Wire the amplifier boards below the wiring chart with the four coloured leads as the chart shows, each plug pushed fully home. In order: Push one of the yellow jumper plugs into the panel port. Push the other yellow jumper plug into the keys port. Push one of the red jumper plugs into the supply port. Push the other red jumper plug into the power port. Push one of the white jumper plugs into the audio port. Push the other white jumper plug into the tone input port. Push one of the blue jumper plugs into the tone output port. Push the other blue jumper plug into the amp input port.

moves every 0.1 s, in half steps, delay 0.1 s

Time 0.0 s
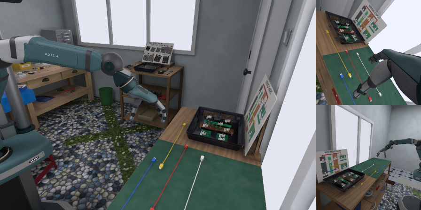C525 R491586404500600501600500501096t515488623i521606624m504606625e374527399

hold
Rm500498500
Ri498500500m500481499
Ri496500500m500456485
Ri495500500m501445462
Rm502460457
Ri498500500m502483469
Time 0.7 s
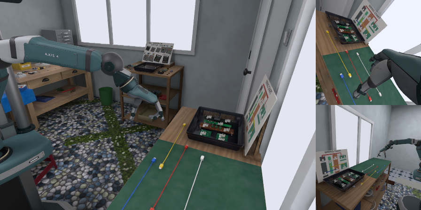C525 R491586404500600501600500500076t515488623i517605624m505552599e374527399

Rm501496487
Rm500499494
Rm500500496
R500498500
R500492500e500492500
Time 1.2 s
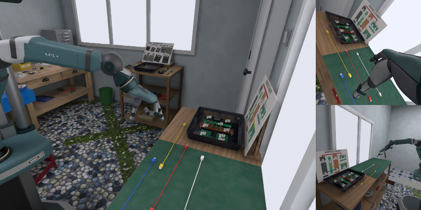C525 R491586404500600501600500500072t515488623i516605624m506544575e374527399

R500484500e500484500
R500478500e500476500
R500470500e500470500
R500464500e500462500
R498456499e500458500
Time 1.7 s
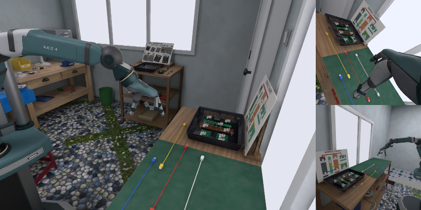C525 R491578404500600501600500501072t515488623i516605624m506544575e374520399

R499450498e498458501
R500450500e500460500
R500454500e500460500
R500458500e500460500
R500460500e500460500
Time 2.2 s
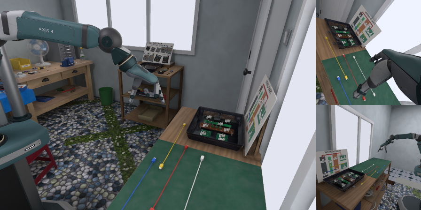C525 R491566404500600501600500501072t515488623i516605624m506544575e374509398

R500464500e500460500
R500462500e500460500
R500458500e500460500
R500458500e500460500
R500462500e500460500
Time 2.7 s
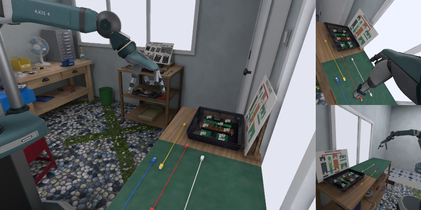C525 R491555404500600501600500501072t515488623i516605624m506544575e374498399

R500460500e500460500
R500458500e500460500
R499460498e500460500
R499462498e500460500
R500462500e500460500
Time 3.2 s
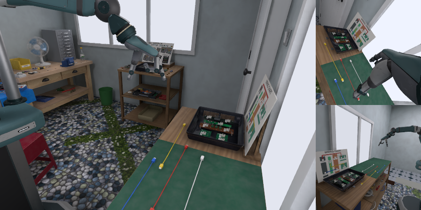C525 R491544404500600501600500500072t515488623i516605624m506544575e374487398

R500458500e500460500
R500458500e500460500
R500460500e500460500
R500460500e500460500
R500462500e500460500
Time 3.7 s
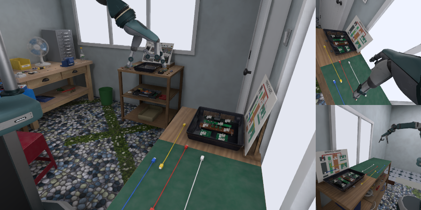C525 R491532404500600501600500501072t515488623i516605624m506544575e374476399

R500460500e500460500
R500458500e500460500
R500458500e500460500
R498460499e500460500
R498462499e500460500
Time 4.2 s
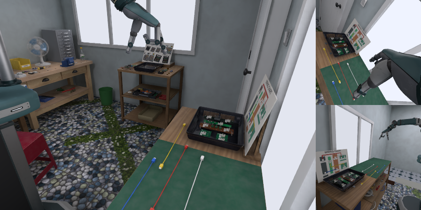C525 R491522404500600501600500501072t515488623i516605624m506544575e374467399

R500462500e500460500
R500462500e500460500
R500460500e500460500
R500460500e500460500
R500460500e500460500
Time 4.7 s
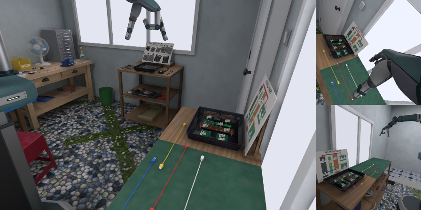C525 R491511404500600501600500501072t515488623i516605624m506544575e374454399

R500464500e500460500
R500470500e500460500
R500480500e500468500
R499488498e500482500
R499494498
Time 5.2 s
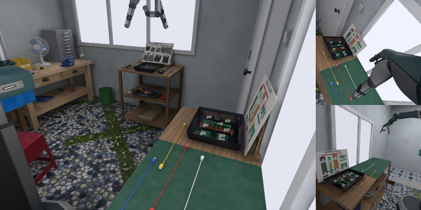C525 R491504404500600501600500501072t515488623i516605624m506544575e374445399

R500496500
hold
hold
hold
R498502480504508499500t500510501i500490501
R495506456507518496500t500512501i500489501
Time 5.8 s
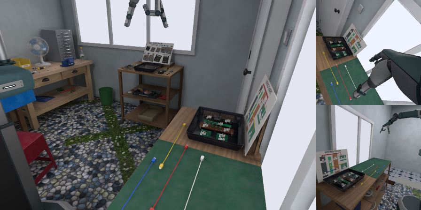C525 R491504404500600501600500500071t515488623i516605624m506544575e373445398

R489512428512530492500t500514501i500487501
R482518405516538491500t500512500i500487500
R475528389515542489500t500513500i500487500
R468536380515544489500t500512500i500488500
R457544379515544489500t500512500i500488500
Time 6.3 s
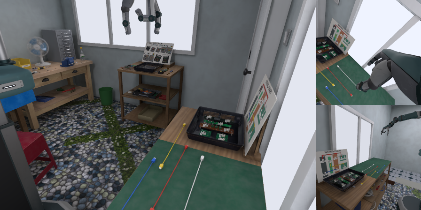C525 R487509381510599513594495467039t515509624i516583625m506544575e367442392

R450550382513542488500t500510500i500488500
R443556386511540488500t500509500i500495500
R439558389511538488500t500507500i500495500
R433562395509538489500t500502499i500495499m500500499
R426566401510538491500t501514496i502481495m500500497
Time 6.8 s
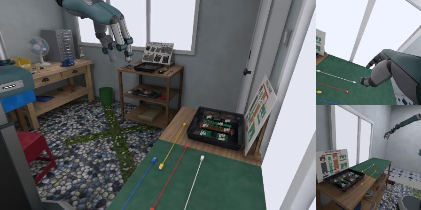C525 R476522354525595518576492436020t515523625i516571625m506544575e362440388

R424570406509536489500t500506499i500494499m500500499
R421572411507536489500t501517496i501487496m500500498
R417576419507534489500t499494502i498510503m500500502
R412578424507534489500
R410580429507534488500
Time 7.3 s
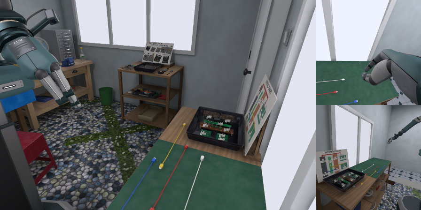C525 R454543329543589515547492412005t515532623i516561624m506544573e361441380

R408582436505534488500t500496501
R407586442505532488500i500501500
R405588449505532488500
R403590456505532488500
R404590460505532488500
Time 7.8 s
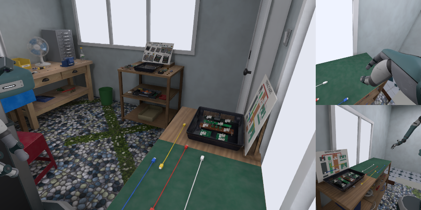C525 R433563315555583506520494402015t515525624i515568626m506544575e365446369

R404594464503530489500
R403596471503530489500
R404596479503530489500
R404598485503530489500
R409594490501528489500
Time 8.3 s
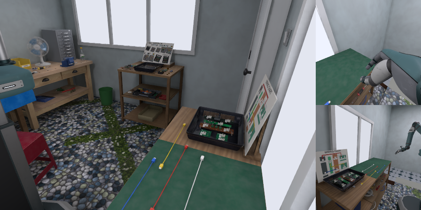C525 R406590306564576490488498401015t515525625i515568626m506544575e371468341

R418586491501526489500
R436566494500520492500
R455546497501514496500
R476524497499508498500
hold
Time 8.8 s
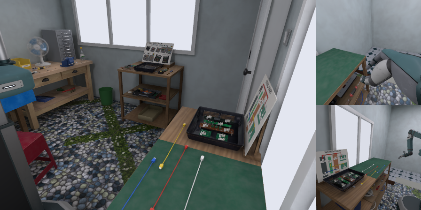C525 R390608304567571479469500405015t515525625i515568626m506544575e368487327

hold
hold
hold
B500500504
B500500510
B500500518
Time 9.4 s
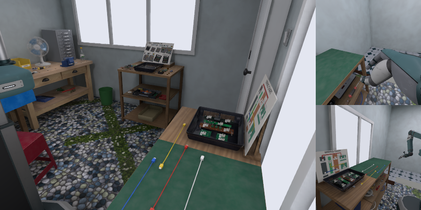C525 R390608304567571478469500405015t515525625i515568626m506544575e368487327

B500500526
B500500533
B500500540
R500500502 B500500546
B500500552
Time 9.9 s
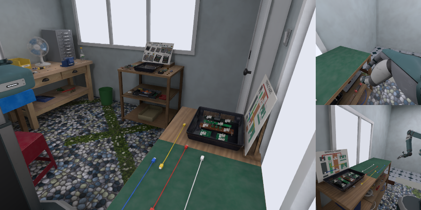C525 R402608313569571487481500402015t515525625i515568626m506544575e379487334

B500500558
B500500563
B500500568
R502500500500500500500 B500500572
B500500575
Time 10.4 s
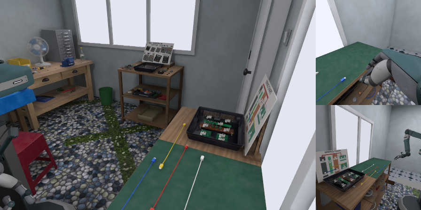C525 R422609334571571503505500400015t515525625i515568626m506544575e395487350

B500500578
R500498502 B500500580
B500500582
B500500583
B500500583
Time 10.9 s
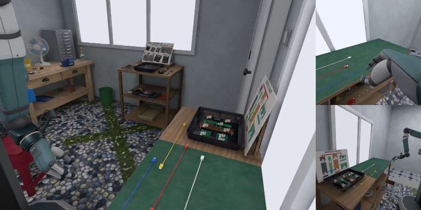C525 R439608367566571525535500406015t515525625i515568626m506544575e409487375

B500500582
B500500581
B500500580
B500500577
R500500500 B500500574
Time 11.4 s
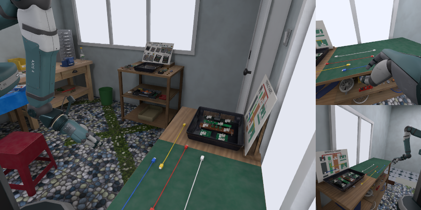C525 R445608405556571544562500421015t515525625i515568626m506544575e414487403

B500500570
B500500566
R500500500 B500500561
B500500555
B500500549
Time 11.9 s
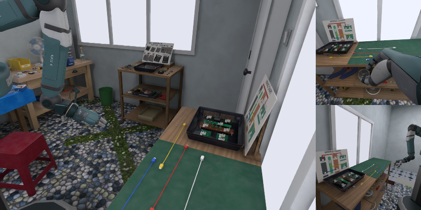C525 R442608433544571555578500438015t515525625i515568626m506544575e413487422

B500500543
R500500500 B500500537
B500500530
B500500522
R502500499 B500500514
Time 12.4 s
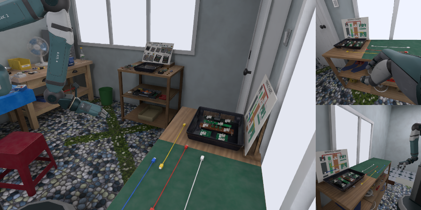C525 R436608452534571562587500452015t515525625i515568626m506544575e409487437

R501500497 B500500507
B502500502
B507500500
B513500500
B520500500
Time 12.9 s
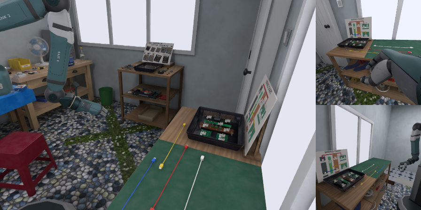C525 R437608456533571562588500453015t515525625i515568626m506544575e411487440

B527500499
B533500499
B539500499
B544500500
B549500500
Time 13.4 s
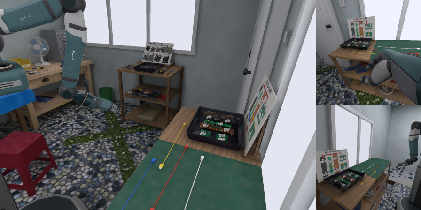C525 R449608468534571562588500453015t515525625i515568626m506544575e424487453

B554500499
B559500499
B563500499
B566500500
B568500500
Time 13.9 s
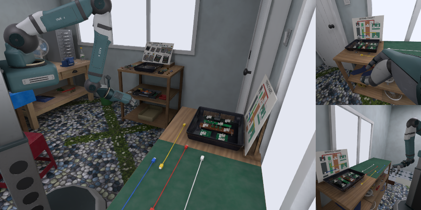C525 R471608490534571562588500453015t515525625i515568626m506544575e447487477

B570500499
B571500499
B572500499
B572500500
B572500500
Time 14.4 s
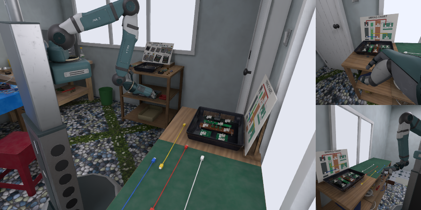C525 R499608518534571562588500453015t515525625i515568626m506544575e475487504

B570500499
B568500499
B566500499
B564500499
B560500500
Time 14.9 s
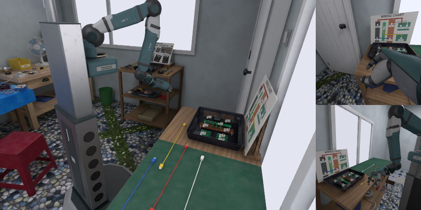C525 R525608545534571562588500452015t515525625i515568626m506544575e501487531

B555500500
B551500500
B546500499
B540500499
B534500500
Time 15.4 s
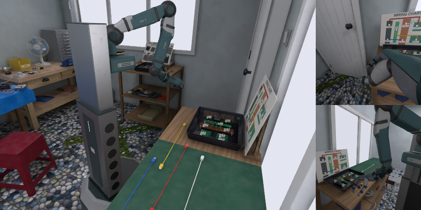C525 R546609565534571562588500452015t515525625i515568626m506544575e520487550

B528500500
B522500500
B516500500
B509500500
B503500498
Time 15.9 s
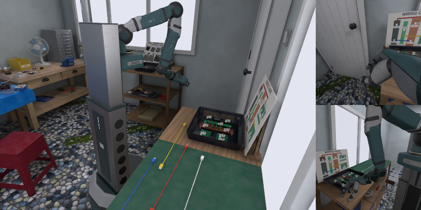C525 R554609573534571562588500452015t515525625i515568626m506544575e527487557

B500500492
B499500482
B500500471
R502500499 B500500461
B500500451
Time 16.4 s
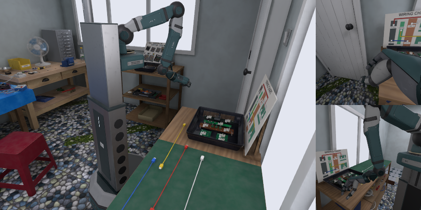C525 R557608566538571560584500446015t515525625i515568626m506544575e530487550

B500500443
B500500436
R502500499 B500500431
R500500497 B500500426
B500500423
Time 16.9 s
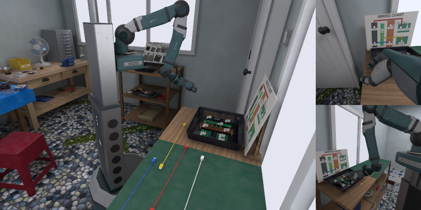C525 R564608538551571549569500428015t515525625i515568626m506544575e533487527

R499500499501500501500 B500500421
B500500421
R500500500500500500500 B500500423
B500500426
B500500430
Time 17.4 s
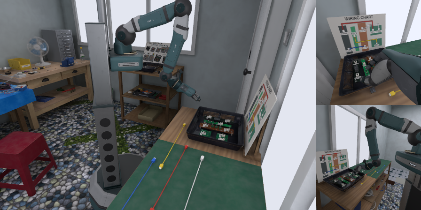C525 R561608501563571532545500411015t515525625i515568626m506544575e529487500

B500500436
B500500444
B500500452
B500500461
R499500502 B500500471
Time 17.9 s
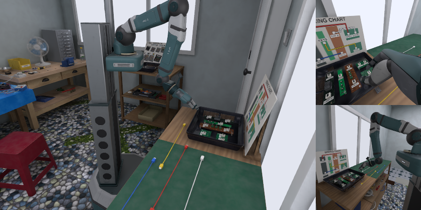C525 R553608476568571517525500403015t515525625i515568626m506544575e522487483

B500500482
B500500492
R502500500
hold
hold
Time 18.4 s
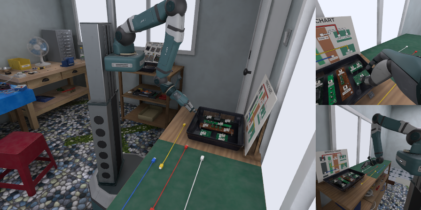C525 R550608471569571514520500402015t515525625i515568626m506544575e520487481

hold
E494501
E474503
E443506
E410510
E382514
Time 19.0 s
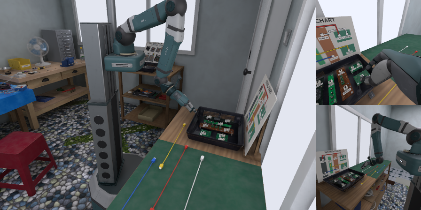C525 R550608471569571514520500402015t515525625i515568626m506544575e520487481

E366516
E362516
E372514
E395512
E429508
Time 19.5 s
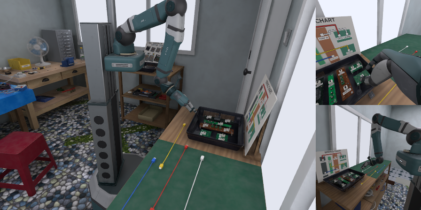C525 R550608471569571514520500402015t515525625i515568626m506544575e520487481

hold
hold
hold
hold
hold
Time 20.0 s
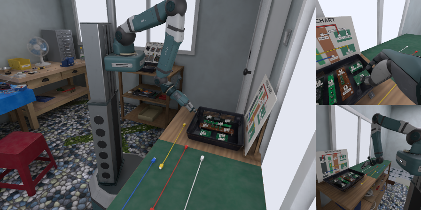C525 R550608471569571514520500402015t515525625i515568626m506544575e520487481

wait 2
R486508514499498501500
R471518533500496503500
R457534550500494503500
R450552557499494499500
R453570552500498492500
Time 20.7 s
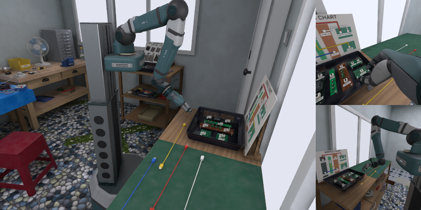C525 R544613477568572516523500403015t515525625i515568626m506544575e523493481

R461580543503502486500
R472568531505504486500
R480546520504504490500
R490524510
hold
